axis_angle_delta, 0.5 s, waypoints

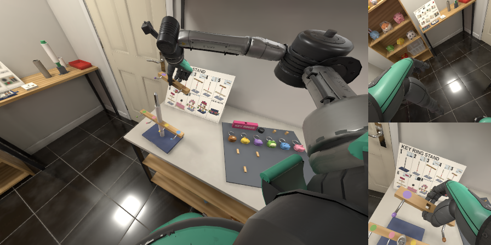R 569 -211 1121, 25 19 -95, 45 -89 -6, 20, tips 15 28 124, 23 63 125, 5 63 125, -10 43 56, -22 42 51. L 253 462 1276, 11 -17 -98, -82 -57 1, 96, tips 15 12 123, 21 -106 124, 4 -106 125, -13 -107 122, -28 -104 102. Base. Head -25 43. Camera 99 -35 1379, 63 -31 -72, -42 -91 2

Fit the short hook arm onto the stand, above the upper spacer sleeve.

right position: -1.6 8.4 1.5; rotation: -0.73 0.68 0.09 10.2; gripper: 0.5; thumb: 0.2 2.8 -1.1; index: -0.2 -1.4 -0.5; middle: 0.0 -1.3 -0.6; ring: 0.0 0.0 0.0; little: 0.0 0.0 0.0
left position: 0.0 0.0 0.0; rotation: -0.94 -0.30 -0.18 0.1
base: 0.0 0.0 0.0
head: -0.1 -0.1
